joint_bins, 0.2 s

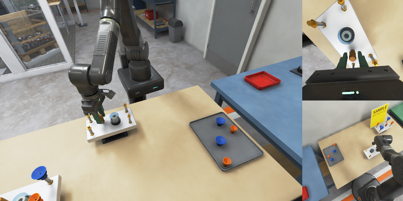R joints 33 36 90 0 54 86, 422 -317 971, 0 0 -100, 87 -50 0, 33. Torso joints 489. Base. Camera 960 -266 1479, -71 25 -66, 39 92 -6

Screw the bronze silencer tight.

128 128 128 128 128 48 75 128 128 128 128
